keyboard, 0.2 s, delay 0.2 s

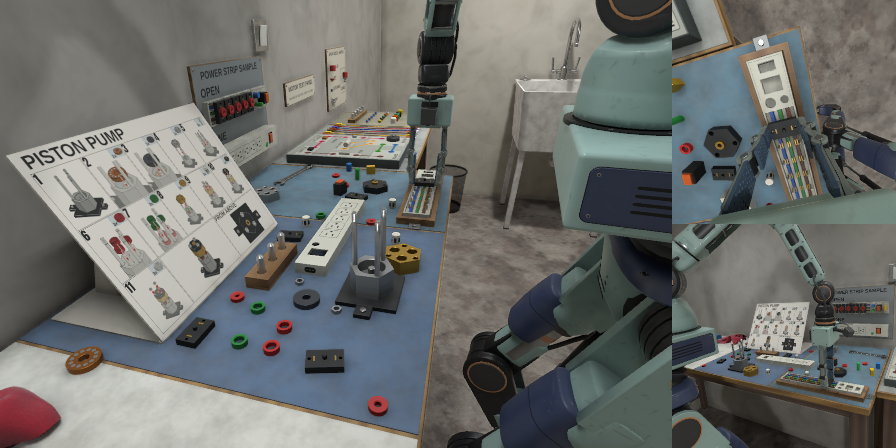R 204 322 921, -1 100 -1, 96 1 -29, 47. Base. Camera 368, -1 44 90, 100 3 0

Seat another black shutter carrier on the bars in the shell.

> r3 z14
